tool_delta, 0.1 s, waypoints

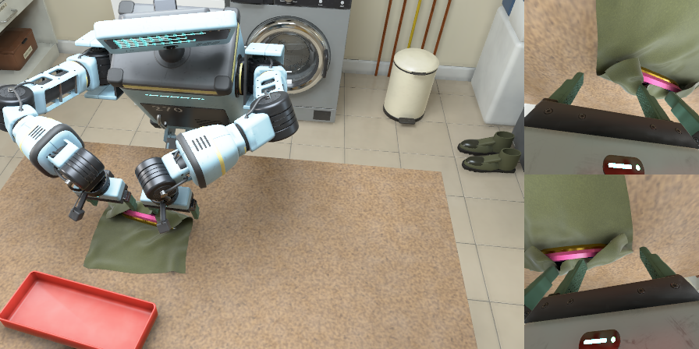R -376 931 831, 6 94 35, -99 0 17, 95. L -214 931 804, 5 93 36, -99 0 15, 95. Base. Camera 995, 0 70 71, 100 -1 0

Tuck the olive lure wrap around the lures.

R498501488500500500500 L498499488500508500500 B500500500
